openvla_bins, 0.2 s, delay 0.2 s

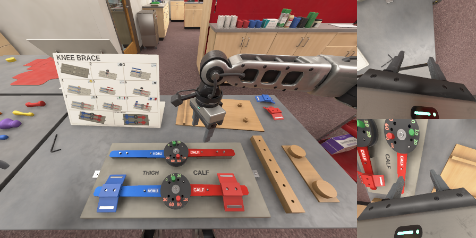R 76 38 408, -1 72 70, -37 -65 66, 68. L -440 132 261, 0 68 73, -42 66 -62, 62. Base. Head 0 47. Camera 430, 0 -68 -73

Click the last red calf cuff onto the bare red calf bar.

168 114 141 132 158 162 157 128 128 128 128 128 128 143 128 128 128 128 128
